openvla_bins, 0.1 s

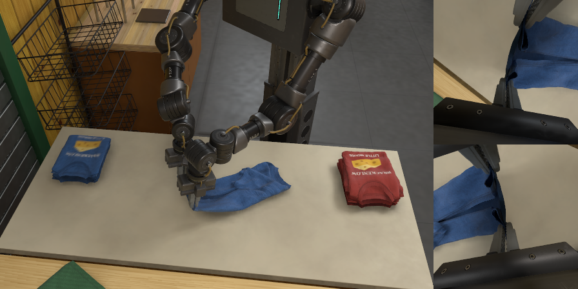R -115 116 1466, -6 83 56, -92 17 -34, 6. L -75 188 1387, -13 75 65, 92 -15 35, 4. Base. Camera 1205, 0 -72 -69

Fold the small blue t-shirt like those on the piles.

131 124 123 127 127 128 17 131 123 124 127 126 128 3 128 128 128
